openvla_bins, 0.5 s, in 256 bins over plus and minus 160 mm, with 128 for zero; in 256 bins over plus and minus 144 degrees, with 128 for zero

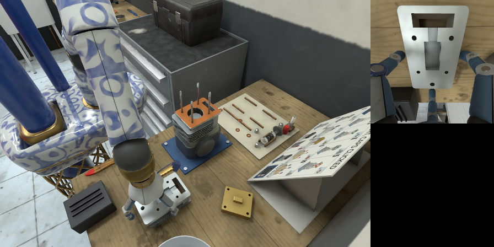R -94 227 581, 4 68 74, 7 73 -68, 120, tips 0 -68 147, 59 34 147, -59 34 147. Base. Camera 622, -4 -68 -73

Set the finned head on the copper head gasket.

128 128 128 128 128 128 173 128 153 128 109 116 131 123 132 128 128 128 128
